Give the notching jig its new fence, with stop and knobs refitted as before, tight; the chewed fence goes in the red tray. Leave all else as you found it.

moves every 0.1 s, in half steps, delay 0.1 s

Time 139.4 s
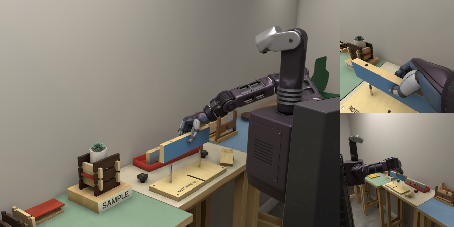C517 R516627586464583458416492554015t512522605i517549605m503549605r489546602l477547591e616575600

R499502498499500498500
R499508498498500497500
R501518497e493500500
R501522497
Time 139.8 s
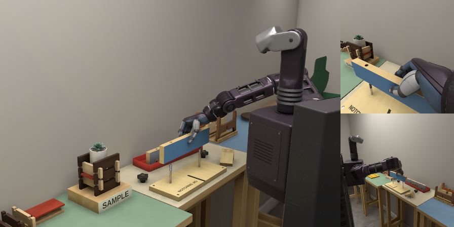C517 R516629586466583457416493554015t512522605i517549605m503549605r489546602l477547591e615575601

R501524497
R501522497
R501516497
R499508498
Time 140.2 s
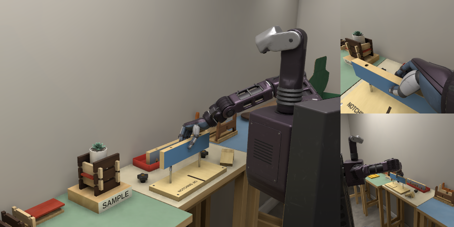C517 R516633586466583457416493554015t512522605i517549605m503549605r489546602l477547591e615578601

hold
R499500496
hold
hold
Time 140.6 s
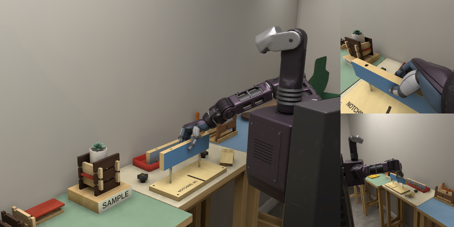C517 R516634586466583457416493554015t512522605i517549605m503549605r489546602l477547591e615579601

hold
R499518498
R499540498
R501558497
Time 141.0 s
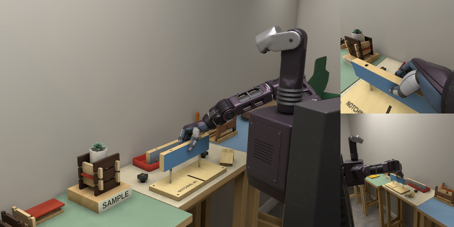C517 R516638586466583457416493554015t512522605i517549605m503549605r489546602l477547591e614582602

R501558497
R501552497
R499538498
R499522498
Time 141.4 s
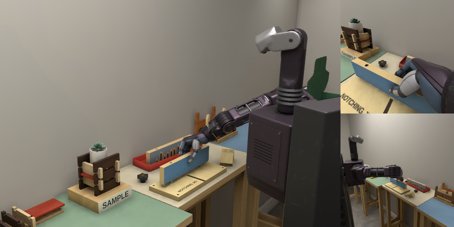C517 R516649586466583457416493554015t512522605i517549605m503549605r489546602l477547591e614592603

R499514496t501510497i500495498r501497499
Rt500504500i500498500m500499500r500499500
Rt500499500i500501500m500501500r500501500l500501500
Rt500497500i500503500m500504500r500504500l500504500
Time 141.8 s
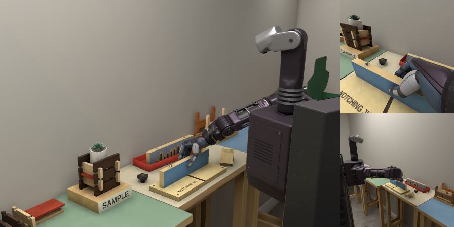C517 R516650586465583457416493554016t512521605i518550606m503549605r489547603l477547591e614594603

Rt500495500i500505500m500506500r500505500l500506500
Rt500492499i500512500m500512500r500512500l499512501
Rt500497499i500509500
Rt500500499m500506500r501509500l500509500
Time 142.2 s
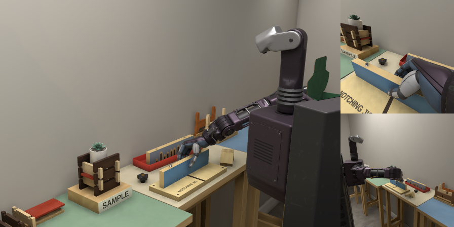C517 R516650586466583457416493554033t512514605i518560606m503560605r489557602l476558592e614593603

Rt500503500l501506499
hold
hold
hold
R499478498
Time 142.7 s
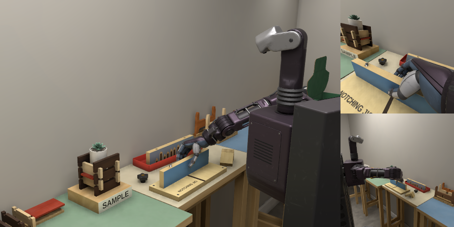C517 R516650586466583457416493554032t512517605i518561606m503561605r490562603l477564591e614593603

R503458501501498497500t500495500i500505500m500505500r500506500l500505500
R518446517504496495500t500483500i500517500m500517500r500514500l500516499e509418492
R538452535508492494500i500517500m500517500r500514500l500515498e523412487
R558468555513488494500r500512499e550450488
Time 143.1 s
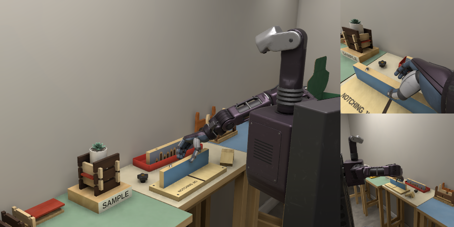C517 R519643588468585457415494552052t512507605i518572606m503572606r490571603l476575591e616581602

R571488566513486491500e568504493
R576502570515484490500t500498500e572534495
R577504571515482490500r500501500e568538493
R577504571517482489500
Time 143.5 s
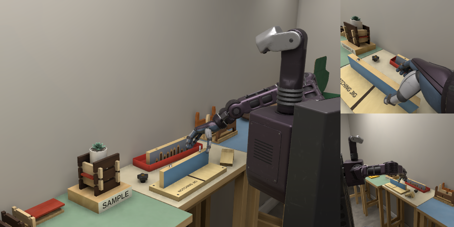C517 R533641602476590463410494544067t512500605i518579606m503579605r490579602l477577591e629584600

R577502571517482489500
R577502571517484489500
R577504571517484489500
R574504568515484490500e529512490
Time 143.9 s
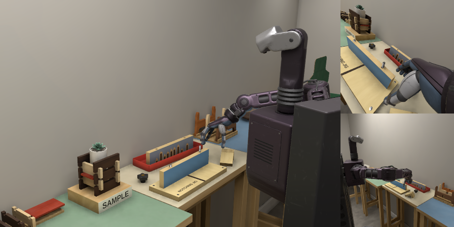C517 R549642617487595471406497533067t512499605i518579606m503579605r490580602l477577591e638589598

R568506563515484490500e519504492
R550512546512488492500
R529516529
R512514511503498498500
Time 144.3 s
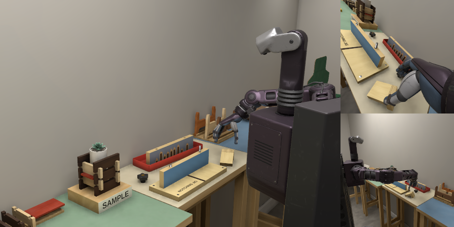C517 R561644628494597478403500524067t512499605i518579606m503579605r490580602l477577591e640590597

R504510502
hold
hold
R498500497
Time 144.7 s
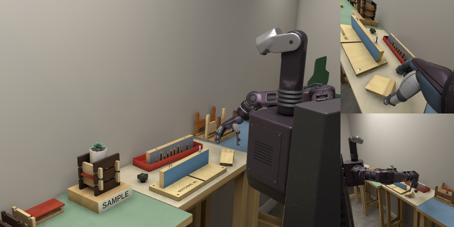C517 R562646629495598478403500523067t512499605i518579606m503579605r490580602l477577591e640591597

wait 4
Rt500499500i500501500r500499500
Rt500496500i501505500m501503500r500486498l500498501
Rt500493499i502508499m502507500r501462484l503473499
Rt500492499i502508499m502509500r502457463l505456482
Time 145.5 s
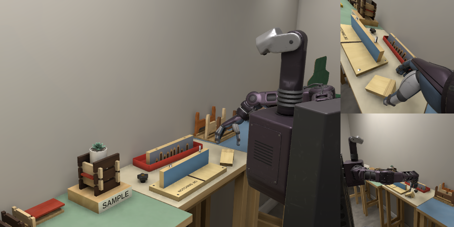C517 R562646629495598478403500523073t512497605i518583606m503581605r490570601l478575592e640591597

Rt500494499m501507500r501472459l504462462
Rm501504500r501491474l501484462
hold
Rr500500498l500501495
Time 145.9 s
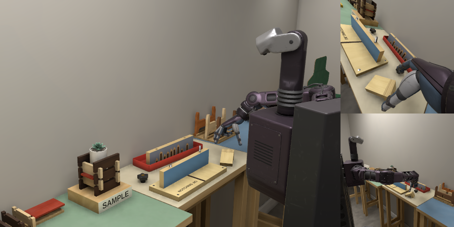C517 R562646629495598479403500523081t512490603i520588605m505589605r491534560l482532555e640591597

R499500498t500509501i500495500m500494499r500500496l501500497
R499514498501498502500m500490499
R499530498i500497500m500495500
R500542500t500503500i500501499m500495501
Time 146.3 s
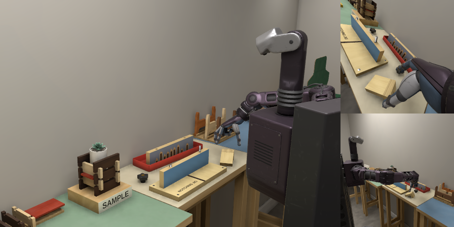C517 R562648629495598479403500523071t512498604i519581607m505582605r491533556l482533550e640593598

R500542500t500505500i501503498m500494500
R499534498t500506500i501503498m500495500
R498522497i501508498m500495500
R499512496t500505500i500508498m500495500
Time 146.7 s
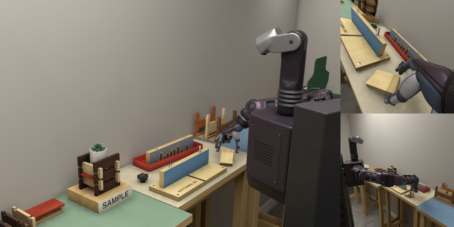C517 R562655630494598479403499523063t512502604i520579607m505577605r491533556l482533550e639595598

Rt500505500m500495500
Rt500505500m500495500
R499498498t500505500m500495500
Rt500504500m500495500
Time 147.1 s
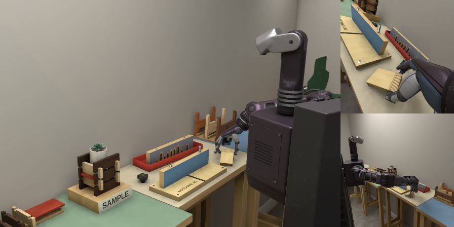C517 R562656629495598479403499523058t512508604i520587605m505571605r491533556l482533550e639596598

Rt500499500m500499500
Rt500507500i500497501m500497500r500500499
Rt501514499i500493502m500494499r500500497l500500498
Rt501519497i500491502m500492498
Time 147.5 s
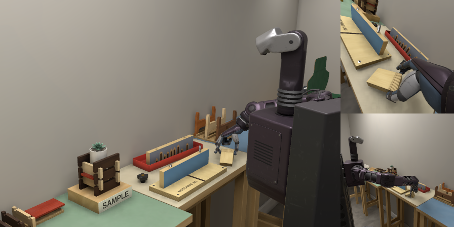C517 R562656630494598479403499523053t513511605i520584606m505570606r491533555l482533549e639596598

Rm500490498l501500498
Ri500495500m500487497r500500498l501501498
Ri500497500m500485497r500500498
Rr500500498l500500498
Ri500499500r500500498l500500498
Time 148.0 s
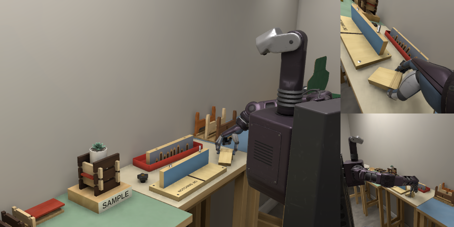C517 R562656630494598479403499523046t514514604i520575607m506571605r492533551l482533545e639596598

hold
Rt499514498r500500498l500500498
hold
R499492498
R499482498r500501499l500501499
R499470498
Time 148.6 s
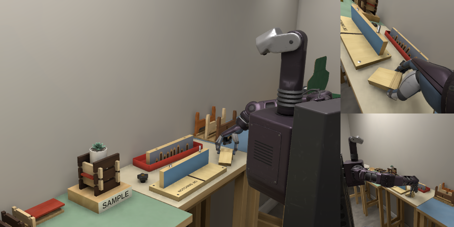C517 R562655630494598479403499523046t513514604i520575607m506571605r492533549l482533544e639596598

R501466497
R501470497
R501480497r500501499l500501500
R498488497
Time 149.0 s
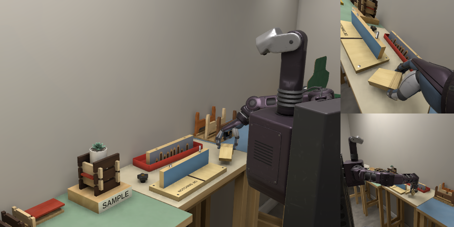C517 R562650630494598479403499523046t513514604i520575607m506571605r492534548l482534543e640594598

hold
hold
hold
R496484493506494501500r500501499
R491470487509488503500e505482497
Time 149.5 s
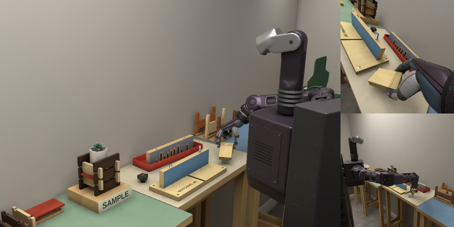C517 R562649629495598479403499522046t513514604i520575607m506571605r492535548l482535543e640593598

R484466477519482507500
R480472470524476508500
R478478467528472510500
R476478468527472511500
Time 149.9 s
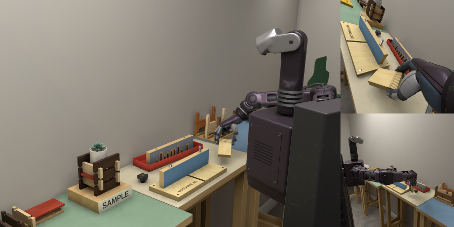C517 R559644626492599491401493508046t513514604i520575607m506571605r492536547l482535543e642591597

R476478468527472511500
R477478465528470510500
R477480465528470510500
R478480467528472510500
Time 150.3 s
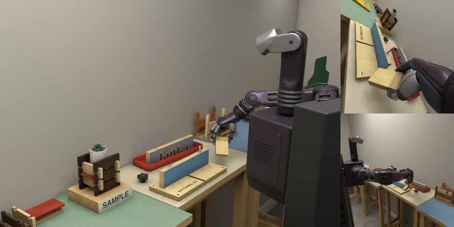C517 R555640621486599506401487489046t513514604i520575607m506571605r492536547l482535543e643590596

R476480468527472511500
R478480467527472511500
R478480467527472508500
R478480467528472510500
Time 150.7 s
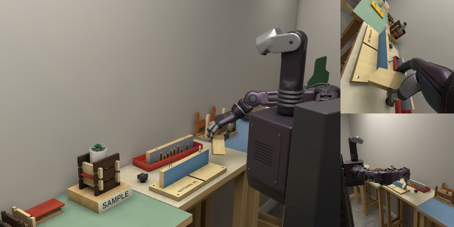C517 R549636615475594523408484465046t513514604i520575607m506571605r492536547l482535543e644590596

R476480468528470510500e500492500
R477482470527470511500t498514497
R477482470528470510500
R479482468528472510500
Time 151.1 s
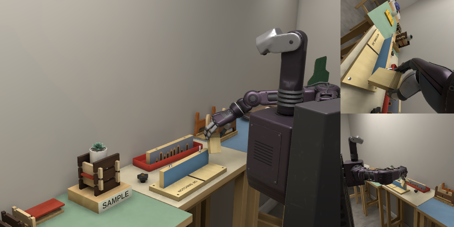C517 R545632610465588533416487447046t513514604i520575607m506571605r492536547l482535543e643589596

R479484468528472510500
R476488468527472511500
R477500470526472509500
R478514471526474509500
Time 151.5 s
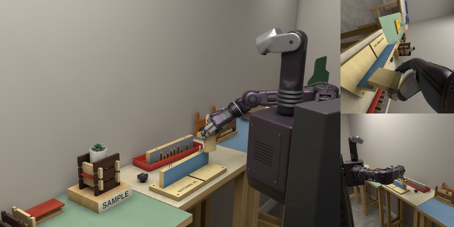C517 R540629604450576542431494428047t512514604i520575607m506571605r492536547l482535543e641591597

R486530478519480507500
R490542485512488504500
R496534493
R498520497
